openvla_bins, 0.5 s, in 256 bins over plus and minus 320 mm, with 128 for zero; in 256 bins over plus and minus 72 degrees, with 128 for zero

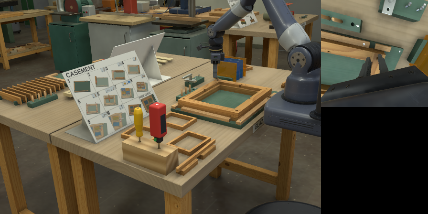R 282 -168 1847, 4 92 38, 13 -38 92, 22. Base. Camera 642, -4 -93 -38

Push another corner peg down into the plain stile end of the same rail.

86 136 113 128 128 128 52 128 128 128
